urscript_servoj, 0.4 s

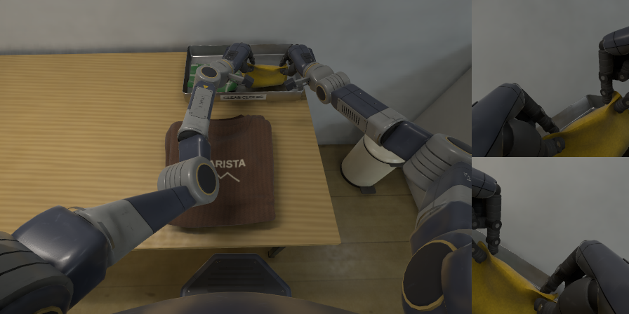R joints 33 62 -87 51 54 1 19, 758 -159 902, 56 30 -77, 77 16 62, 2, tips 18 30 124, 17 49 125, 6 45 63, -11 43 56, -22 42 51. L joints -28 53 41 37 -138 26 114, 758 -53 905, 48 -44 -76, -75 24 -61, 0, tips 17 -36 125, 16 -54 126, 7 -45 63, -11 -43 56, -22 -42 51. Torso joints 585. Base. Head 0 60. Camera 102 -1 1429, 49 0 -87, 0 -100 0
servoj([0.5833, 1.0742, -1.5122, 0.8938, 0.9474, 0.0199, 0.3329]) # right
rq_move(250) # right
set_thumb([0.018, 0.030, 0.124]) # right
set_index([0.017, 0.049, 0.125]) # right
set_middle([0.006, 0.045, 0.063]) # right
set_ring([-0.011, 0.043, 0.056]) # right
set_little([-0.022, 0.042, 0.051]) # right
servoj([-0.4877, 0.9184, 0.7140, 0.6485, -2.4110, 0.4610, 1.9970]) # left
rq_move(255) # left
set_thumb([0.017, -0.036, 0.125]) # left
set_index([0.016, -0.054, 0.126]) # left
set_middle([0.007, -0.045, 0.063]) # left
set_ring([-0.011, -0.043, 0.056]) # left
set_little([-0.022, -0.042, 0.051]) # left
set_torso([0.585])
set_base([0.000, 0.000, 0.0000])
set_head([0.0002, 1.0503])

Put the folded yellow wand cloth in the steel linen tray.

servoj([0.6033, 1.1462, -1.6547, 0.9330, 1.0589, -0.0721, 0.4047]) # right
rq_move(255) # right
set_thumb([0.017, 0.046, 0.119]) # right
set_index([0.020, 0.030, 0.116]) # right
set_ring([-0.011, 0.044, 0.055]) # right
set_little([-0.021, 0.041, 0.051]) # right
servoj([-0.5071, 0.9022, 0.7327, 0.6929, -2.6688, 0.5526, 2.3042]) # left
set_thumb([0.017, -0.055, 0.118]) # left
set_index([0.019, -0.034, 0.118]) # left
set_middle([0.007, -0.044, 0.063]) # left
set_ring([-0.011, -0.044, 0.055]) # left
set_head([-0.0014, 1.0505])
